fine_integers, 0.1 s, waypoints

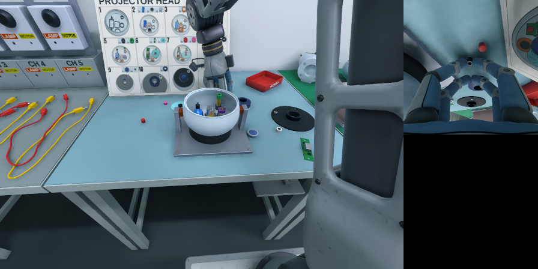R 801 76 781, -13 -26 -96, 91 -42 0, 8, tips 18 -13 145, 18 11 144, -18 7 143, -18 -7 143. Base. Head -4 43. Camera 317 184 1071, 73 -5 -68, -7 -100 0
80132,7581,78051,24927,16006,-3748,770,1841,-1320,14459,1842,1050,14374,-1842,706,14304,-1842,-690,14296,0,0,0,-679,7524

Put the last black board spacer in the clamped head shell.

80148,7590,78162,24928,16005,-3740,2035,1841,-1768,14713,1842,1915,14747,-1842,1658,14647,-1842,-1641,14639,4,3,2,-699,7521
